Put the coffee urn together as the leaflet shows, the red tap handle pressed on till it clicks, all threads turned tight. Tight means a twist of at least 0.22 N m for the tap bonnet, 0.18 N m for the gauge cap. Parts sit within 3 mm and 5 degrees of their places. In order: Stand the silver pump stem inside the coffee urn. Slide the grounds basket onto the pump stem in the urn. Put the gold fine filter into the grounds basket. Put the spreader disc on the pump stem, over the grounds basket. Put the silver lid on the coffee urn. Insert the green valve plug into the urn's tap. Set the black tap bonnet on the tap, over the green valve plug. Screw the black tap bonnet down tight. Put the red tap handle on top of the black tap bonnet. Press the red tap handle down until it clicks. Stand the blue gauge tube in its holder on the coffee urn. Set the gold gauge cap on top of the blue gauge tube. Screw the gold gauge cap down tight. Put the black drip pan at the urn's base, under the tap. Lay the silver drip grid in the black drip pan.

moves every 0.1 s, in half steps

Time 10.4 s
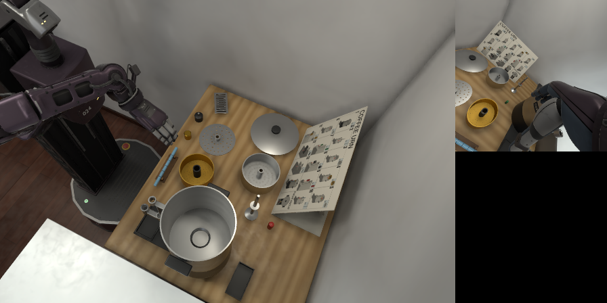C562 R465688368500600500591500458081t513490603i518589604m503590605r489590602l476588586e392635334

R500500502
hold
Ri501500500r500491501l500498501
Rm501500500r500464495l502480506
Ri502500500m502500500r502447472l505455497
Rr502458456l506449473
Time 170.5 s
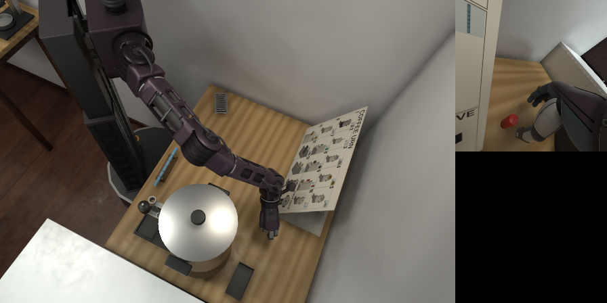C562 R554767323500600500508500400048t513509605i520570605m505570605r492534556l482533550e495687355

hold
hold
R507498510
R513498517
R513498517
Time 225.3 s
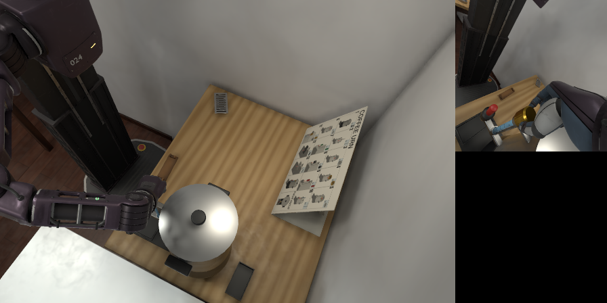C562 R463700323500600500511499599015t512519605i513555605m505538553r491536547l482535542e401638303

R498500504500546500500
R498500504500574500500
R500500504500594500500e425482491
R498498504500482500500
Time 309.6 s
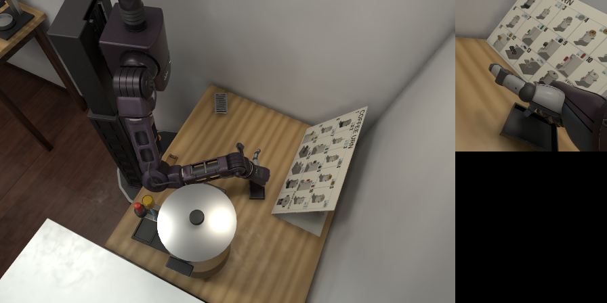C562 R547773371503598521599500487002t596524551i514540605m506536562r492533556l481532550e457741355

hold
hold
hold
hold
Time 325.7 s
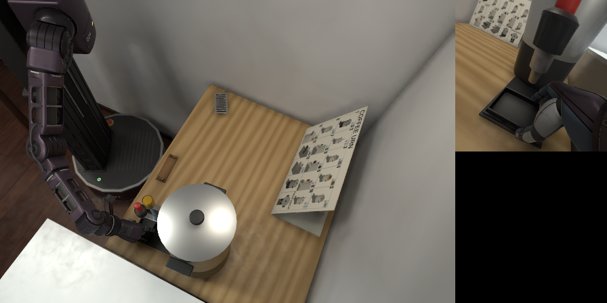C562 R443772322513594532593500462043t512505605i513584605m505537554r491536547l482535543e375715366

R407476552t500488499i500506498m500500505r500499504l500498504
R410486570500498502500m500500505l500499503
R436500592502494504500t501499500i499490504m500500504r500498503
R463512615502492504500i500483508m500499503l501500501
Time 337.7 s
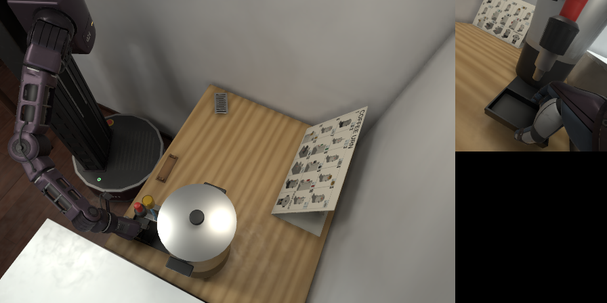C562 R442772323514594530593498464036t513506604i513571605m505538553r491535547l482535543e371707361

R540502494
R532500500
R520500503
hold
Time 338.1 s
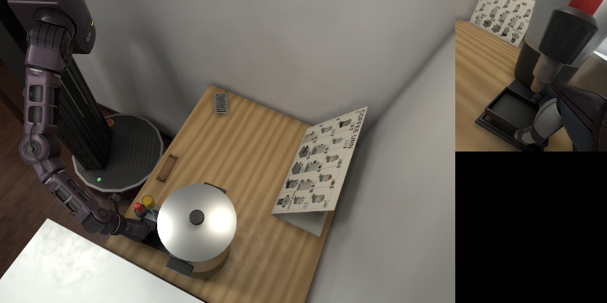C562 R448773321512595530593500464036t513506604i513571605m505538553r491535547l482535543e378707360

R502500504
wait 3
R500498502
hold
R498500502502498498500
R498504502
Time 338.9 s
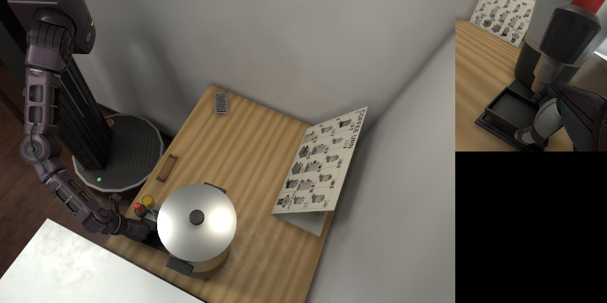C562 R448773322512595530593500464036t513506604i513571605m505538553r491535547l482535543e379708360

R498506502
R500508504
R500508504
R500510504
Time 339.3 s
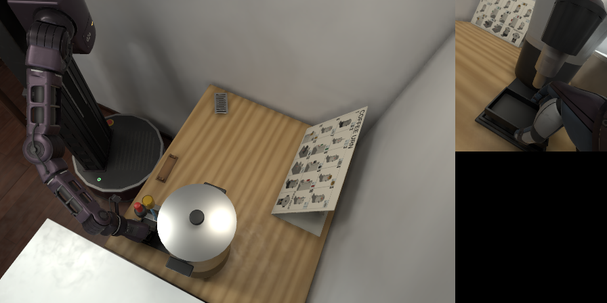C562 R448775322513594531593499464036t513506604i513571605m505538553r491535547l482535543e380709361

R500510502
R500508502
R500504502
R498500502500500500500
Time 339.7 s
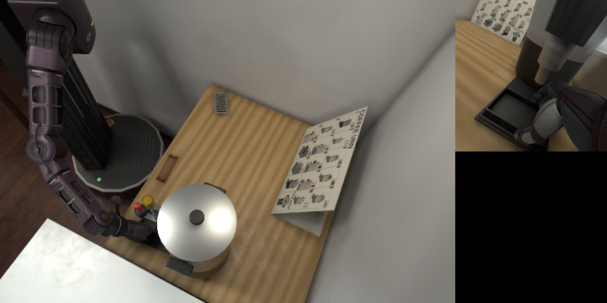C562 R448777322512594531593499465036t513506604i513571605m505538553r491535547l482535543e381710362

R500500502
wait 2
Rt500511499i500489499
Rt500501500i500499500
Rt500498500i500502500
Rt500496500i500504500
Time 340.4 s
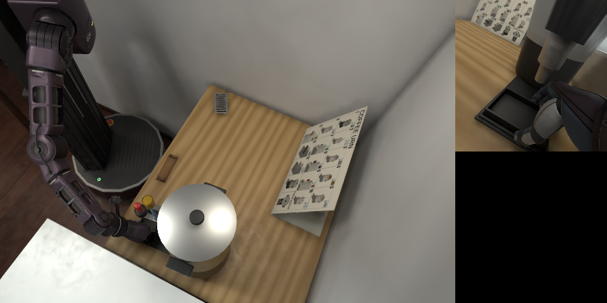C562 R448777322512594531593499465039t513504604i513572605m505538553r491535547l482535543e381710362

Rt500491500i500510500m500499502r500500501l500500501
Rm500499506l501497503
Rt500496500m500498506r500499505l500499503
Rm500500505r500499504l501498503
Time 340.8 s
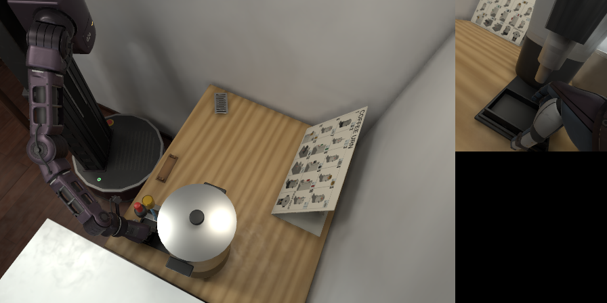C562 R448777322512594531593499465051t513496604i512582605m505536558r491535549l482533545e381710362

Rm500500504l500500504
Rr500500502
Rm500500502
Rr500500502l501500501
hold
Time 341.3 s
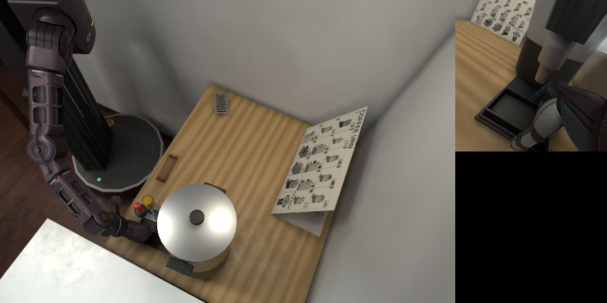C562 R448777322512594531593499465050t513496604i513582605m505536562r491534554l482533549e381710362

Rr500500502l501500501
Rl500500501
hold
R498498502
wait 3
R500486502t500497500i500503500
R498476502
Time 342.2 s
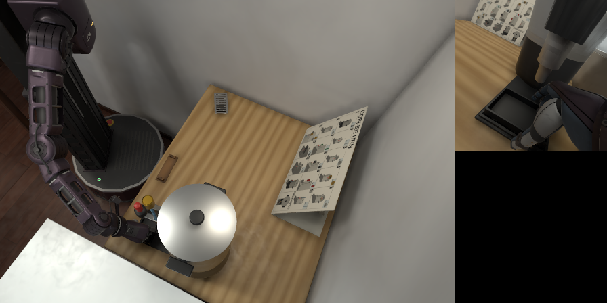C562 R448776321513594531593499464052t513495604i512583605m505536562r491534555l482533550e381710361

R486470499
R468472500
R439476514
R418474529502500500500e400470506
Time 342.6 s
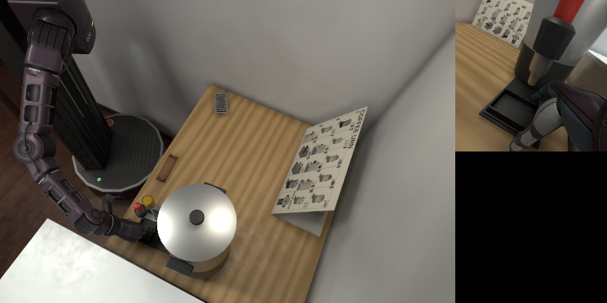C562 R442771322512594531593499464055t513493604i512585605m505536562r491534555l482533550e372706360

R416452537
R436426536e407456512
R466404528500498500500e431472516
R485390523e451490519
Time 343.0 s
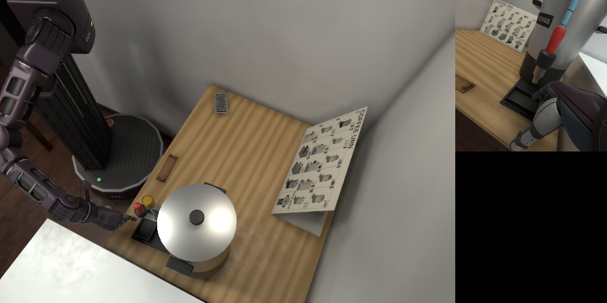C562 R428757328513594531594499465055t513493604i512585605m505536562r491534555l482533550e352698362

R494390526500498500500e465506520
R495400540500496500500e473520524
R490438571500494500500e474544540
R490478597502494500500e471554552
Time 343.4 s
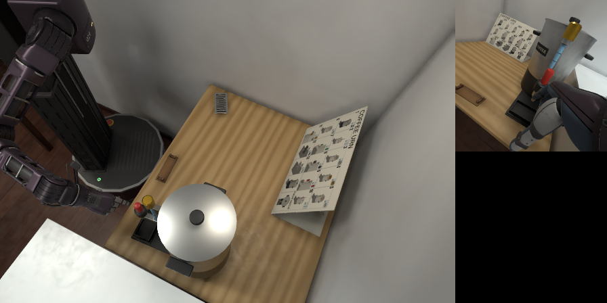C562 R426739336512595530594499467055t513493604i512585605m505536562r491534555l482533550e345701368

R489508613502494500500e463546556
R489520617500492500500
R491526617500490502500e467536556
R495526617500490502500e480548561
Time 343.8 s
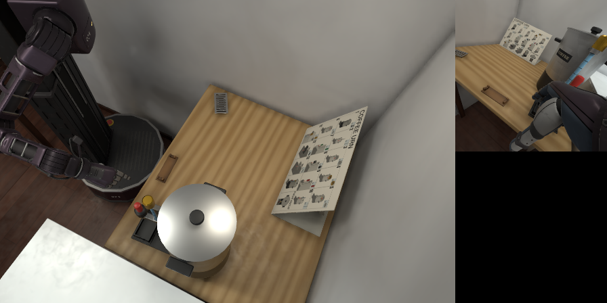C562 R423742358510595531596499472055t513493604i512585605m505536562r491534555l482533550e337709379

R507526618502490500500e490546557
R517526615500490500500
R527526613500490500500
R535528612500490500500
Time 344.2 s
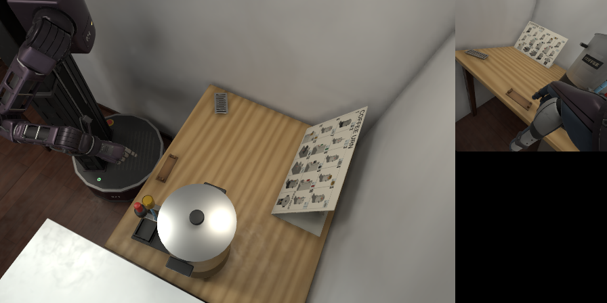C562 R426747381508595531598499478055t513493604i512585605m505536562r491534555l482533550e336717389

R539528610500492500500e523534519
R541526610500490500500e531542520
R547526605500490500500
R556526599500490500500e563550514
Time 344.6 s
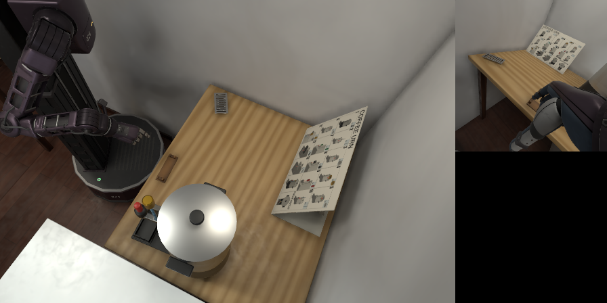C562 R433753403506595531599499484055t513493604i512585605m505536562r491534555l482533550e342726394

R570526594500492500500e578544497
R578526587500492502500e591538484
R581526583500492500500e600542500
R583524583498490500500e603538510
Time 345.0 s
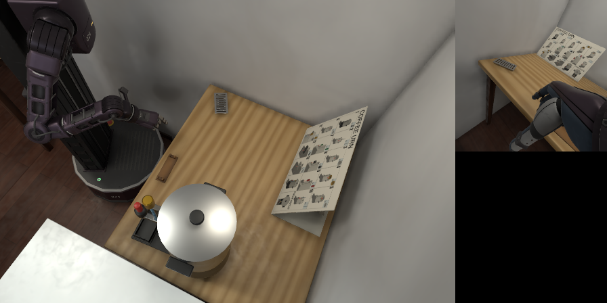C562 R446757419504595531599500489055t513493604i512585605m505536562r491534555l482533550e360735394

R583524583500490500500e603534518
R585524577500492500500e602528530
R591524570500492500500
R596522562500492500500
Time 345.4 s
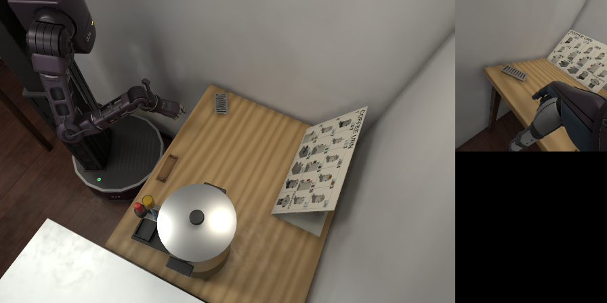C562 R465763436502595530600500496055t513493604i512585605m505536562r491534555l482533550e381742400

R602520558500494500500
R604520554500494500500
R603520552500494500500
R603520550500494500500
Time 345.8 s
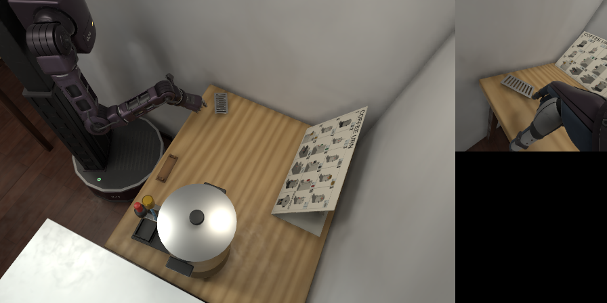C562 R483766446500595530600500500055t513493604i512585605m505536562r491534555l482533550e401742410

R603520550500494498500e600472530
R597520548500494498500e599462516
R579516539500494500500e583462507
R556510527500496500500e560468504
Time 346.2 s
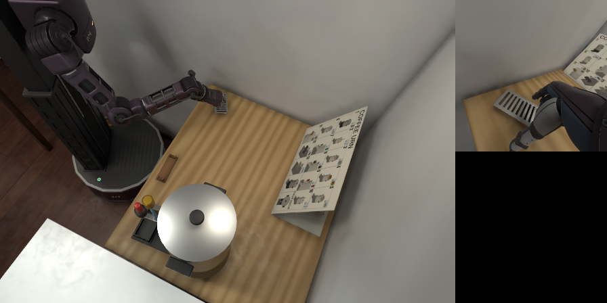C562 R504771457498596529600500506055t513493604i512585605m505536562r491534555l482533550e420736415

R531506516e536478500
R515502509e520486495
R504502504
hold
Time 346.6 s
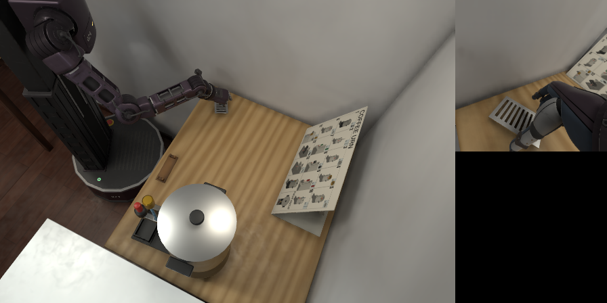C562 R509772459498596529600500506055t513493604i512585605m505536562r491534555l482533550e426732414

hold
hold
hold
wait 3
R500516500t500505500i500495500
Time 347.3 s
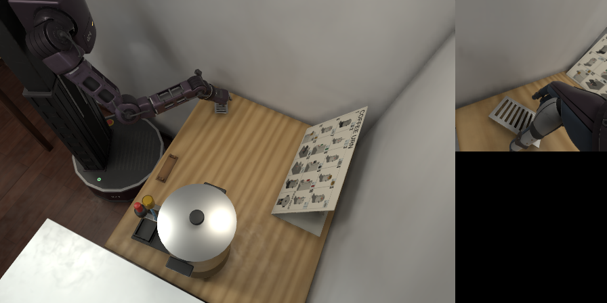C562 R509772459498596530600500506055t513493604i512585605m505536562r491534555l482533550e426732414

R504534500
R504544500t500505500i500496500
R502538502t500504500i500496500
R500526502t500505500i500495500
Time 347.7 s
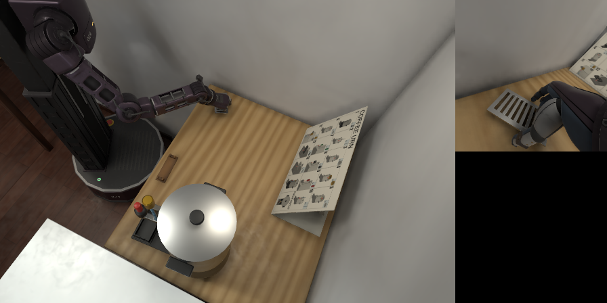C562 R510779458498595530600500506046t513499605i513579605m505536562r491534555l482533550e426733416

Rt500505500
Rt500504500i500496500
Rt500504500i500495500
Rt500504500i500495500
Rt499500500i500499500
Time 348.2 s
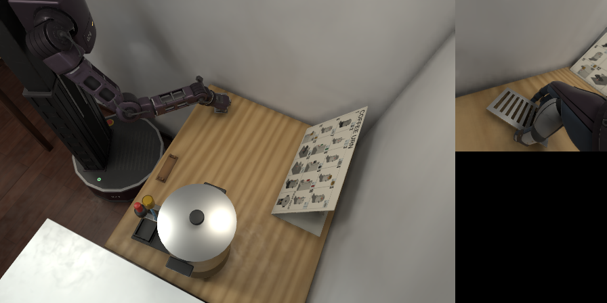C562 R510781459498596530600500506037t513505605i513573605m505536562r491534555l482533550e426733417

Rt500509500i501490500m500500499r500500499l500500499
Rt501520498i501481498m500500497r500500497l501500498
Rt502527497i502474496
Rm500500497r500500498l501500498
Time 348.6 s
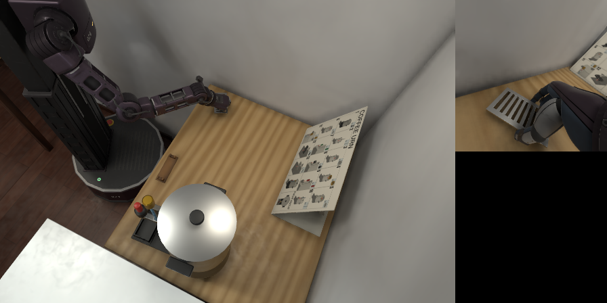C562 R510781459498596530600500506035t513506605i512571605m505536560r491534553l482533549e426733417

Rt502527496i503473495m500500497r500500498l501500498
R498488502r500500498
R498468502t502527495m500500497r500500498l500500498
R483458487500502500500
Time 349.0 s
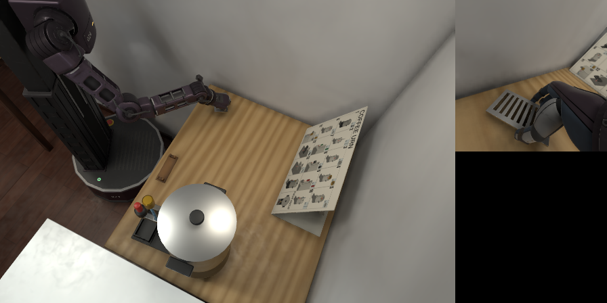C562 R510778459498596529600500506034t513507605i513571605m505536556r492534551l483533546e426733416

R457460461500506500500m500500498r500500498l500500498
R432472436500508500500
R421482423502508500500m500501498r500501498l500501498
R419492419502508500500
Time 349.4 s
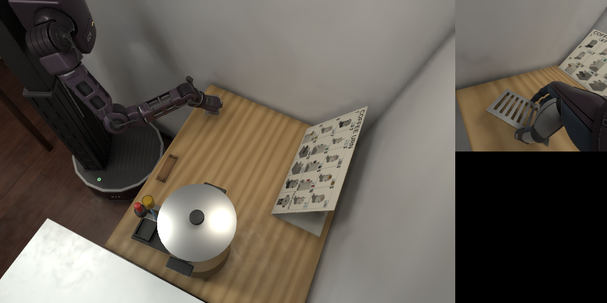C562 R499772447500595530600500501035t513507604i513571605m505537554r492534549l482533544e415736404

R417496417502508500500
R417496417502508500500
R419496415502508500500r500501499l500501499
R424496413502508500500
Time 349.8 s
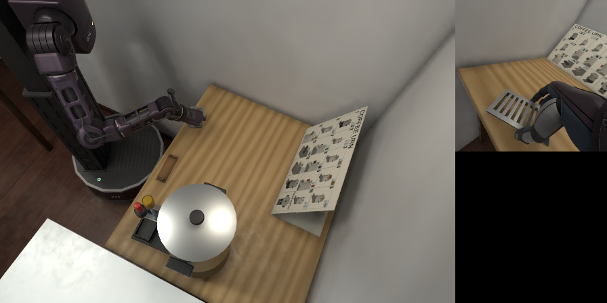C562 R483771430502595531600499496035t513507604i513571605m505537553r492535548l482534543e397735389

R426496408502508500500
R430494408502508500500
R430494408502508502500
R430496408502510502500
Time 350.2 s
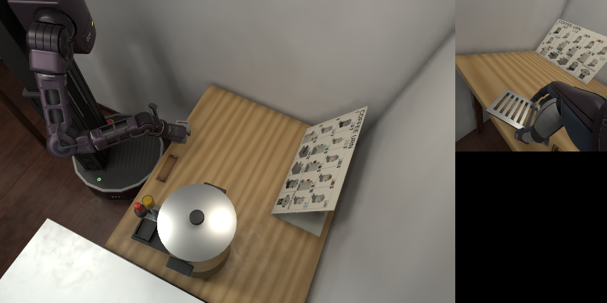C562 R468770411504594533599499490035t513507604i513571605m505537553r492536547l482535543e380726375

R430496406502510500500
R434496406502510500500
R438494404502508500500
R442496401502508500500
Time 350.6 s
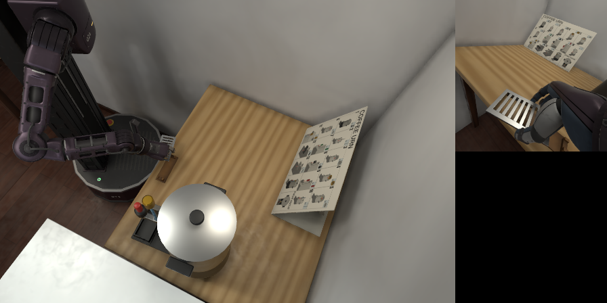C562 R455769391507594534599499483035t513507604i513571605m505537553r492536547l482535543e366711365

R444498399502510500500
R444496399502510500500
R446496399502508502500e488408467
R449496395500510502500e475454492
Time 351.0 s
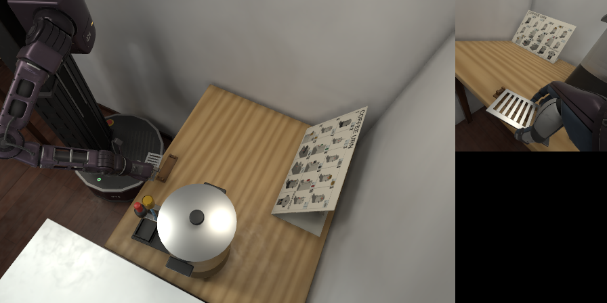C562 R444768371509593536597499478035t513507604i513571605m505537553r492536547l482535543e361693357

R453496395500512500500e452522527
R453494397502510500500e447562545
R455494397504508500500
R459496394504508500500
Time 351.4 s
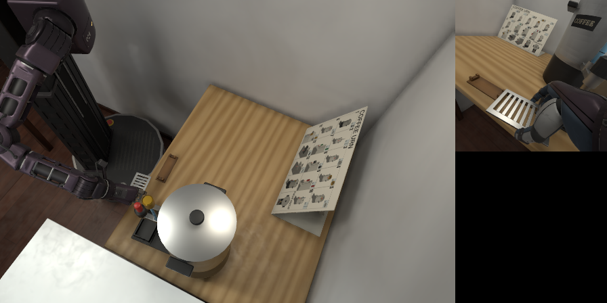C562 R436767351511593536596500471035t513507604i513571605m505537553r492536547l482535543e352700363

R463496394502508500500
R482500403500508500500
R515506419500506500500
R548510439
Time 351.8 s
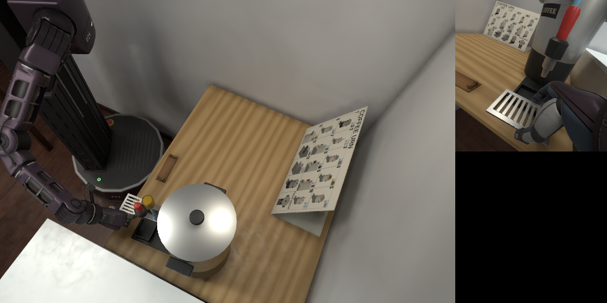C562 R431768329514592537594499465035t513507604i513571605m505537553r492536547l482535543e359704363

R568512460t503527496r500501500
R571510476
R561506486
R544502493
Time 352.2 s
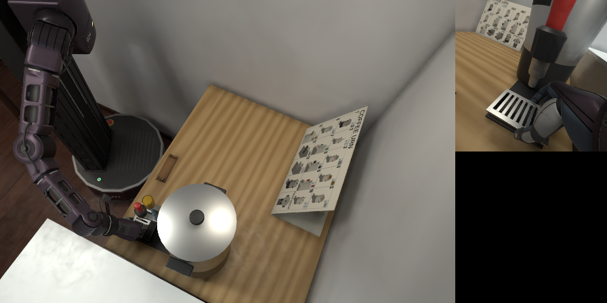C562 R444770322514592537594500465035t514507605i513571605m505537553r492536547l482535543e376707360

R524500499
R512498499
hold
hold
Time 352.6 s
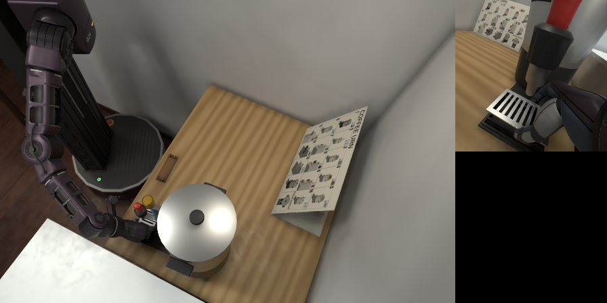C562 R448770322514592537594500465035t514507605i513571605m505537553r492536547l482535543e380707360

hold
R500498504
hold
R500500504498500500500
R500502504496498502500
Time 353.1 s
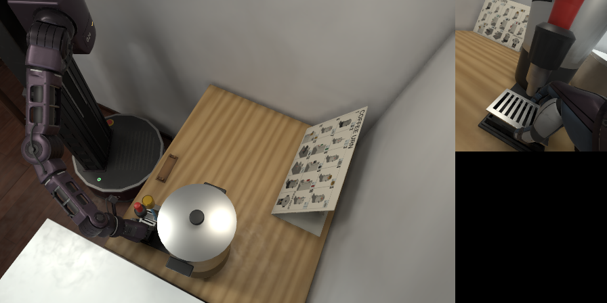C562 R448770322514592536594500465035t514507605i513571605m505537553r492536547l482535543e380707360

R500506504
R502508502
R500510502
R500510504
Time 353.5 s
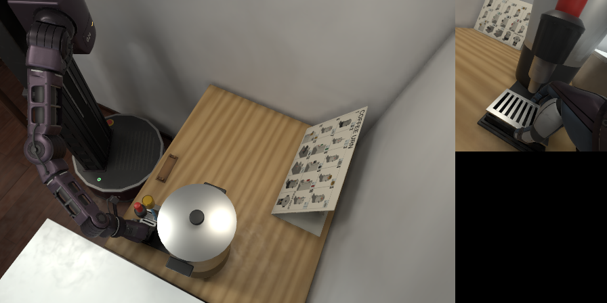C562 R448772322513593535594500466035t514507605i513571605m505537553r492536547l482535543e381708360

R500510504
R500510502
R500508502
R500508504
